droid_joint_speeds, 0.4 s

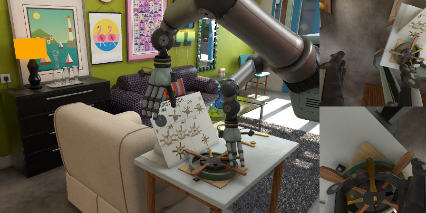R joints 80 13 -107 105 -69 -7 52, 361 11 55, -15 9 -99, -61 78 16, 10, tips 0 -17 129, 23 91 138, 0 10 131, -23 91 138. L joints 147 51 -142 110 -76 29 -128, 478 365 350, 0 0 -100, 9 -100 0, 126, tips 0 76 145, 23 -74 147, 0 -74 147, -23 -74 147. Torso joints 799. Base. Camera -109 1091 640, 61 -74 -29, -77 -64 1

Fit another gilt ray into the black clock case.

[-0.02, 0.00, -0.01, -0.02, 0.02, -0.02, -0.02, 1.00, 0.000, 0.000, 0.000, 0.000, 0.000, 0.000, 0.000, 0.000, 0.000, 0.000, 0.000, 0.000, 0.00, 0.00, 0.00, 0.00, 0.00, 0.00, 0.00, 0.00, 0.000, 0.000, 0.000, 0.000, 0.000, 0.000, 0.000, 0.000, 0.000, 0.000, 0.000, 0.000, 0.000, 0.000, 0.000, 0.000]
